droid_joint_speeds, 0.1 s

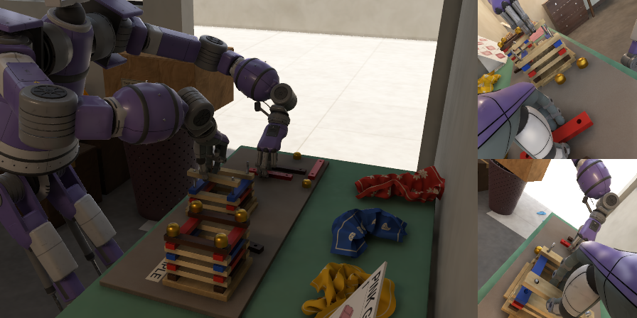R joints 104 40 -92 102 101 -52 -33, 452 -23 131, -2 0 -100, 2 100 0, 15, tips 15 31 124, 23 60 125, 6 61 125, -10 43 56. L joints 89 53 -84 71 120 -64 -87, 504 260 28, 0 0 -100, -1 100 0, 28, tips 15 -25 124, 24 -69 126, 7 -68 125, -10 -40 66. Torso joints 444. Base. Camera 922 -1007 634, -34 85 -39, 93 37 1

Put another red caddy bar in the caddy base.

[-0.01, -0.01, 0.00, -0.01, -0.01, 0.01, -0.01, 0.99, 0.000, 0.000, 0.000, 0.000, 0.000, 0.000, 0.000, 0.000, 0.000, 0.000, 0.000, 0.000, 0.00, 0.00, 0.00, 0.00, 0.00, 0.00, 0.00, 0.71, 0.000, 0.000, 0.000, 0.000, 0.000, 0.000, 0.000, 0.000, 0.000, 0.000, 0.000, 0.000, 0.000, 0.000, 0.000, 0.00]
